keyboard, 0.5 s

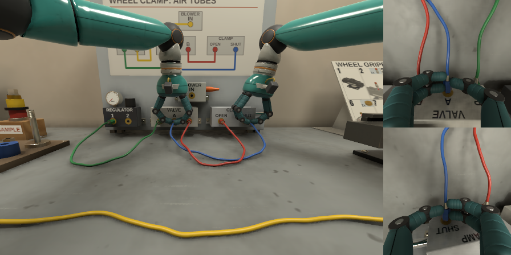R 176 85 459, -18 98 11, -98 -18 -6, 5, tips 0 -14 130, 12 7 130, -12 10 131. L -55 86 459, 1 99 14, -100 0 5, 5, tips 0 13 130, 12 -9 130, -12 -11 131. Base. Head 0 12. Camera 136, 0 21 98, 100 0 0

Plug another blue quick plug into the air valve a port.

R> w8 x5 L> w8 x5
